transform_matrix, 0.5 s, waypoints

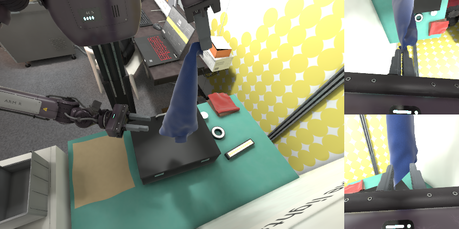R 438 15 353, 53 85 3, 85 -53 0, 30. L 507 131 672, 14 35 -92, -93 36 0, 2. Base. Camera 743 -65 848, -50 30 -82, 44 90 6
right matrix: -0.018 0.846 0.532 0.438 -0.024 -0.532 0.846 0.015 1.000 0.003 0.030 0.353; gripper: 0.030
left matrix: -0.331 -0.933 0.139 0.507 -0.864 0.359 0.354 0.131 -0.381 -0.003 -0.925 0.672; gripper: 0.002
base: 0.000 0.000 0.000

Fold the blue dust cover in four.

right matrix: -0.028 0.654 0.756 0.404 -0.019 -0.757 0.653 0.037 0.999 0.004 0.034 0.355; gripper: 0.027
left matrix: -0.330 -0.934 0.138 0.508 -0.864 0.358 0.355 0.132 -0.381 -0.002 -0.925 0.671; gripper: 0.000
